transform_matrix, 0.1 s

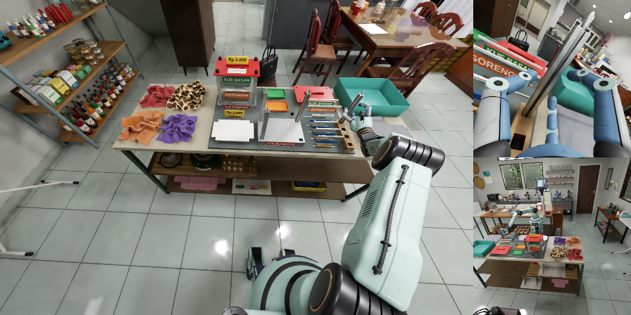R 745 -375 942, 100 0 0, 0 -100 1, 56, tips 0 -36 147, 31 18 147, -31 18 147. Base. Camera 43 214 1507, 55 3 -84, 5 -100 0
matrix: -0.002 -0.004 1.000 0.745 0.005 -1.000 -0.004 -0.375 1.000 0.005 0.002 0.942; gripper: 0.056; thumb: 0.000 -0.036 0.147; index: 0.031 0.018 0.147; middle: -0.031 0.018 0.147
base: 0.000 0.000 0.000

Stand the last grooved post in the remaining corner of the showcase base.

matrix: -0.003 -0.008 1.000 0.754 0.005 -1.000 -0.008 -0.373 1.000 0.005 0.003 0.943; gripper: 0.055; index: 0.031 0.018 0.146
